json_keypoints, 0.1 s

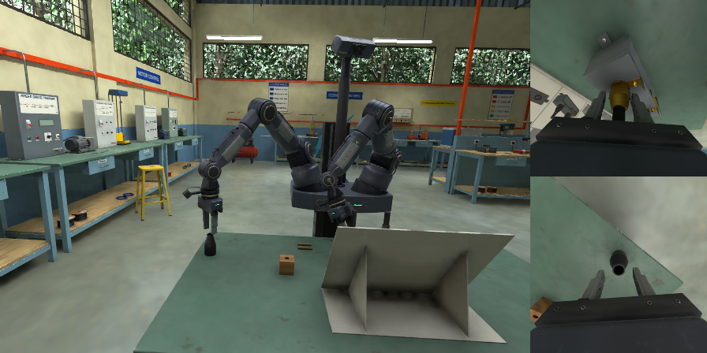R 418 -551 106, 0 0 -100, -74 -67 0, 50. L 416 -21 100, 28 40 -87, -82 57 -1, 46. Base. Camera 1428 -295 515, -98 -5 -19, -6 100 3
{"right": {"points": [417.6, -551.3, 225.7, 444.2, -527.6, 105.8, 391.9, -574.8, 105.6]}, "left": {"points": [382.6, -68.7, 204.9, 389.4, -2.4, 99.9, 443.3, -39.8, 100.3]}, "base": [0.0, 0.0, 0.000]}

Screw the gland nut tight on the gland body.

{"right": {"points": [417.6, -551.3, 225.6, 444.1, -527.6, 105.7, 391.9, -574.9, 105.5]}, "left": {"points": [408.9, -79.4, 204.2, 383.6, -17.5, 99.2, 448.9, -25.3, 99.6]}}
